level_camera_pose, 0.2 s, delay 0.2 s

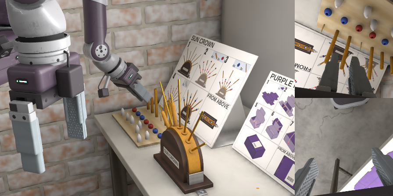R -138 243 503, 0 100 0, 38 0 92, 94. L -33 423 1200, 57 77 29, -58 13 81, 21. Base. Camera 1317, -2 34 94, 100 5 0
R465561376500600500538500592094 L492606550557577529442513581021 B500500500

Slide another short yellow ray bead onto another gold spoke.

L489612575548578541432504573021
